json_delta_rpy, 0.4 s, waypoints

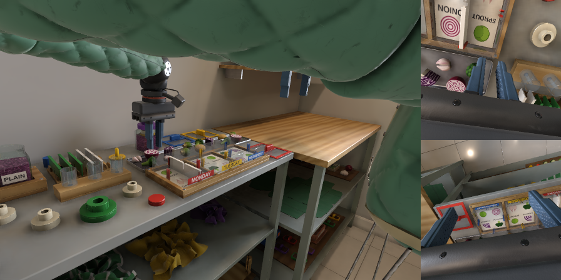R 411 -58 1110, 0 0 -100, 0 100 0, 110. L 676 221 943, 0 0 -100, 1 100 0, 18. Base. Camera 112 603 1164, 65 -71 -29, -72 -69 6

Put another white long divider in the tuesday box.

{"right": {"position": {"x": -0.7, "y": -0.2, "z": -0.5}, "rotation": {"roll": 0.0, "pitch": -0.1, "yaw": 0.0}}, "left": {"position": {"x": 133.7, "y": 93.1, "z": -7.2}, "rotation": {"roll": 0.3, "pitch": 0.1, "yaw": -1.0}}}
